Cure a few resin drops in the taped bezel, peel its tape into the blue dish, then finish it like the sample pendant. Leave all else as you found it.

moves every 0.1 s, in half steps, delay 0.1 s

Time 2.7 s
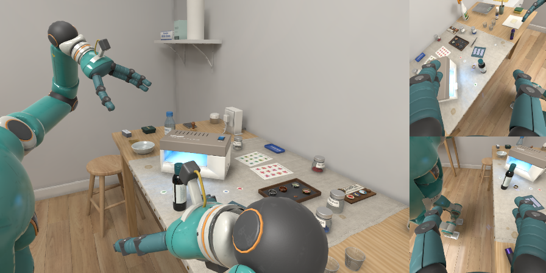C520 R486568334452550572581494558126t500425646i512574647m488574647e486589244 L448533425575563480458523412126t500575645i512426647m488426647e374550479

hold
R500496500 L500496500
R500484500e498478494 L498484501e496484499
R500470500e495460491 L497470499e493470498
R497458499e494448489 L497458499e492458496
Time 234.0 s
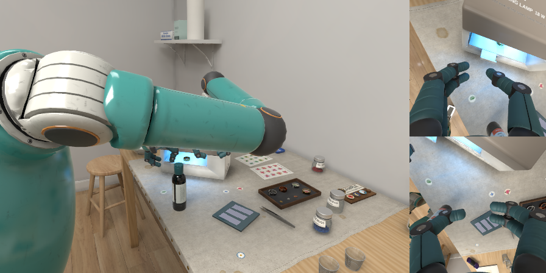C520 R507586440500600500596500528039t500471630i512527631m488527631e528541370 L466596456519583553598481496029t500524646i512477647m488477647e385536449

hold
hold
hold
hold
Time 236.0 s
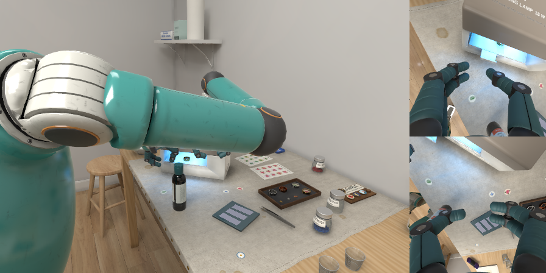C520 R507586440500600500596500528039t500471630i512527631m488527631e528541370 L466596456519583553598481496029t500524646i512477647m488477647e385536449

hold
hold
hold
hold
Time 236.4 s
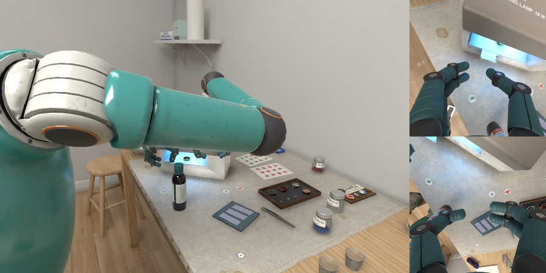C520 R507586440500600500596500528039t500471630i512527631m488527631e528541370 L466596456519583553598481496029t500524646i512477647m488477647e385536449

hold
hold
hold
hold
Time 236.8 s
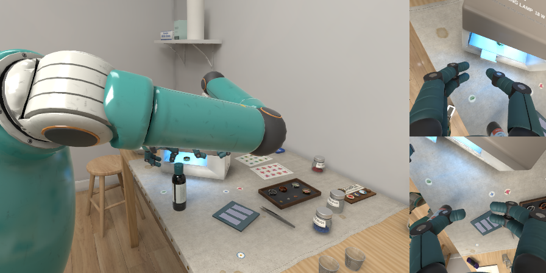C520 R507586440500600500596500528039t500471630i512527631m488527631e528541370 L466596456519583553598481496029t500524646i512477647m488477647e385536449

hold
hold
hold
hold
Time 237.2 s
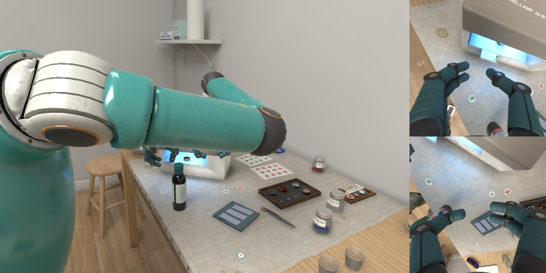C520 R507586440500600500596500528039t500471630i512527631m488527631e528541370 L466596456519583553598481496029t500524646i512477647m488477647e385536449

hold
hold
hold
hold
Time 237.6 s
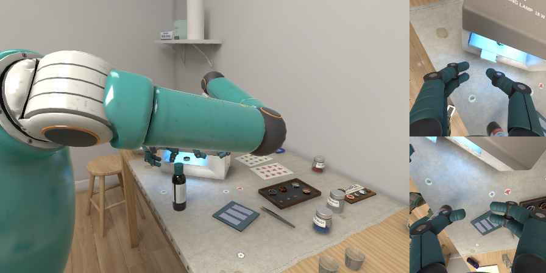C520 R507586440500600500596500528039t500471630i512527631m488527631e528541370 L466596456519583553598481496029t500524646i512477647m488477647e385536449

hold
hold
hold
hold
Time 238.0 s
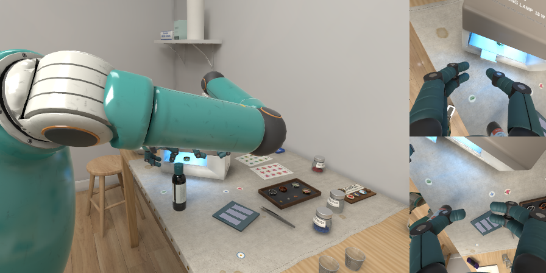C520 R507586440500600500596500528039t500471630i512527631m488527631e528541370 L466596456519583553598481496029t500524646i512477647m488477647e385536449

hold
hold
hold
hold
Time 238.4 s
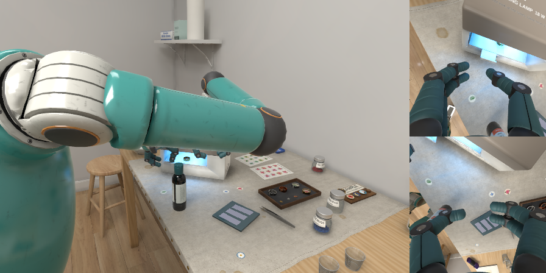C520 R507586440500600500596500528039t500471630i512527631m488527631e528541370 L466596456519583553598481496029t500524646i512477647m488477647e385536449

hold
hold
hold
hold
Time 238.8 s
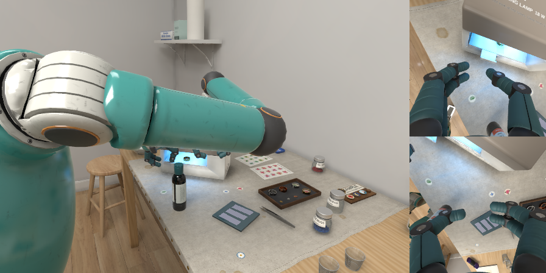C520 R507586440500600500596500528039t500471630i512527631m488527631e528541370 L466596456519583553598481496029t500524646i512477647m488477647e385536449

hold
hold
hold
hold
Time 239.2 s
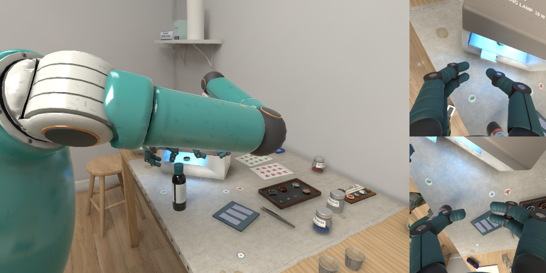C520 R507586440500600500596500528039t500471630i512527631m488527631e528541370 L466596456519583553598481496029t500524646i512477647m488477647e385536449

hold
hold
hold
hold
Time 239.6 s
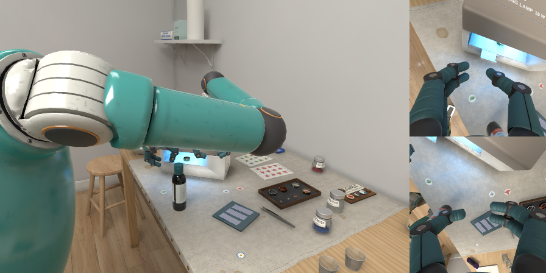C520 R507586440500600500596500528039t500471630i512527631m488527631e528541370 L466596456519583553598481496029t500524646i512477647m488477647e385536449

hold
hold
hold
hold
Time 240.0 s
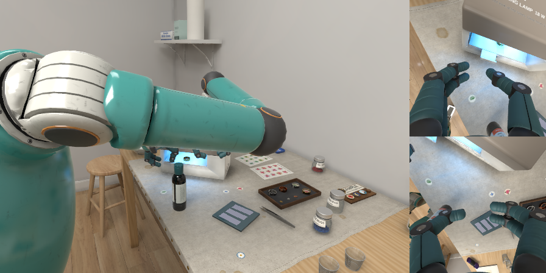C520 R507586440500600500596500528039t500471630i512527631m488527631e528541370 L466596456519583553598481496029t500524646i512477647m488477647e385536449

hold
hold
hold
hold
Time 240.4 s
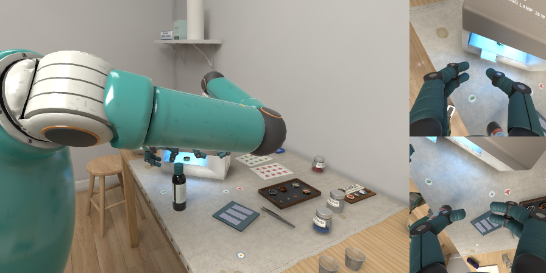C520 R507586440500600500596500528039t500471630i512527631m488527631e528541370 L466596456519583553598481496029t500524646i512477647m488477647e385536449

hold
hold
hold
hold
